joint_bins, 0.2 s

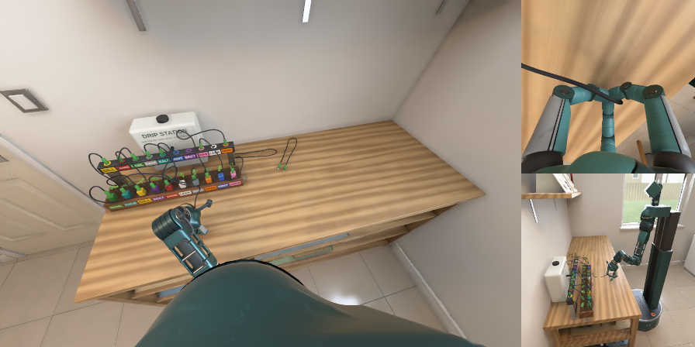R joints -33 10 119 -23 -95 -153, 421 167 31, 0 0 -100, -100 7 0, 0, tips 0 -5 137, 7 4 137, -7 4 137. Torso joints 638. Base. Camera 104 -19 709, 62 -15 -77, -24 -97 0

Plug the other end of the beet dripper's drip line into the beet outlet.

128 128 129 128 128 128 0 128 128 128 128 128 128 128 128 128 128 128 128 128
